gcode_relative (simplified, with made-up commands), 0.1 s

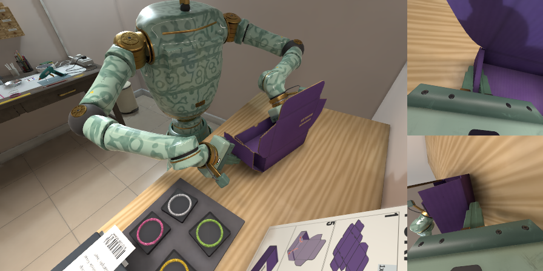R 554 -159 41, 7 78 -62, 0 -62 -78, 0. L 597 106 26, 67 -3 -74, -4 -100 0, 9. Base. Camera 830 -464 475, -64 44 -63, 61 79 -7

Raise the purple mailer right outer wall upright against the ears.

T1 G91 G1 X0.6 Y4.2 Z4.3 A2.2 B-0.9 C-0.4 S0.0
T2 G91 G1 X0.0 Y0.0 Z0.0 A0.0 B0.0 C0.0 S8.3
